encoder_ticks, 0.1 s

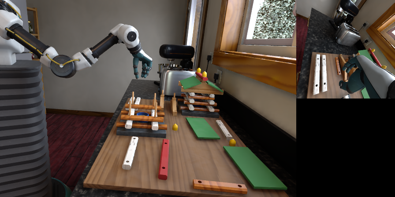R joints 45 19 84 33 -93 -21, 609 -310 197, 2 1 -100, 91 42 2, 32, tips 15 23 125, 24 70 126, 6 71 126, -10 40 66, -21 39 59. Torso joints 460. Base. Camera 218 -1218 366, 42 86 -28, 91 -42 6
2559,2262,3001,2428,985,1808,32,15,23,125,24,70,126,6,71,126,-10,40,66,-21,39,59,460,0,0,2048

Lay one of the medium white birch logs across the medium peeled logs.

2558,2263,3002,2429,984,1808,32,15,23,125,24,70,126,6,70,126,-10,40,66,-21,39,59,460,22,37,2015
